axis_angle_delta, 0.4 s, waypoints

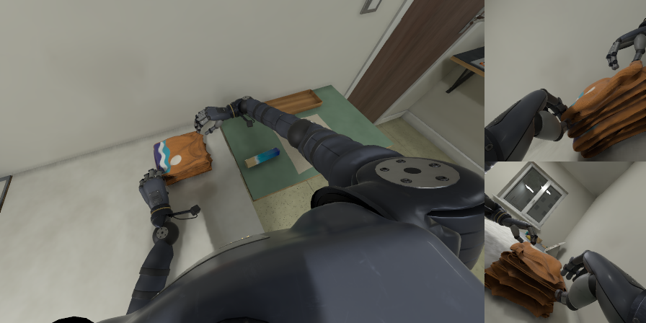R 602 -71 98, 3 73 -69, 2 69 73, 28, tips 15 25 125, 21 68 125, 4 68 125, -13 69 121, -28 71 109. L 474 142 79, 81 0 -59, -59 0 -81, 1, tips 16 -45 122, 21 -61 125, 4 -60 124, -12 -56 122, -28 -58 109. Base. Head -25 60. Camera 110 -28 640, 45 -21 -87, -42 -91 0

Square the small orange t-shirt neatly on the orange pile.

right position: -0.3 -1.0 1.1; rotation: -1.00 0.07 0.01 2.6; gripper: 3.2; thumb: 0.0 -0.2 0.0; index: 0.0 0.2 0.0; middle: 0.0 0.2 0.0; ring: 0.0 0.2 0.0; little: 0.0 0.2 0.0
left position: 0.0 0.0 0.0; gripper: 0.0; thumb: 0.0 -0.8 -0.3; index: 0.0 0.9 -0.3; middle: 0.0 0.2 -0.1; ring: 0.0 0.0 0.0; little: 0.0 0.0 0.0
base: 0.0 0.0 0.0
